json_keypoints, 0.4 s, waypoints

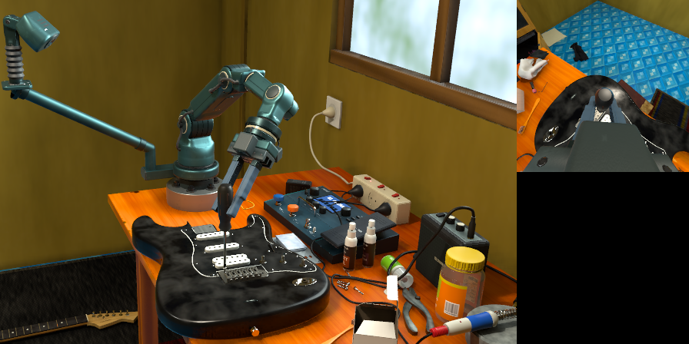R 456 -95 897, 34 -57 -75, -86 -51 0, 23. Camera 1474 -485 1359, -86 38 -34, 40 92 3
{"arm": {"points": [416.0, -26.1, 986.6, 474.8, -83.7, 896.8, 437.9, -105.5, 896.7]}}

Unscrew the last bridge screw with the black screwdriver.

{"arm": {"points": [404.8, -35.8, 981.5, 464.2, -88.3, 890.8, 449.2, -101.6, 890.9]}}
